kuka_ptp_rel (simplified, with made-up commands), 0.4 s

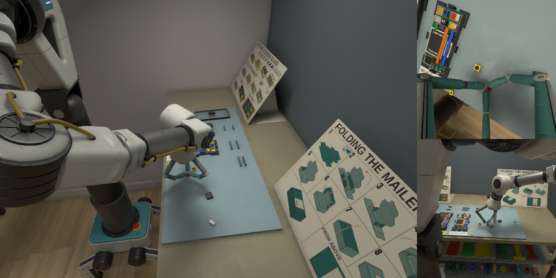R joints 61 61 -94 105 -103 55 -40, 400 -188 16, 2 24 -97, -8 -97 -24, 12, tips 0 -11 166, 12 5 167, -12 6 168. Torso joints 523. Base. Camera 432 -774 633, 6 79 -61, 99 -11 -4

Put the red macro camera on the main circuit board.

PTP_REL {A1 2.59, A2 -13.01, A3 0.28, A4 -9.84, A5 1.58, A6 2.82, A7 -0.18}
GRIP(0.0)
SET_torso({t1 -1.1})
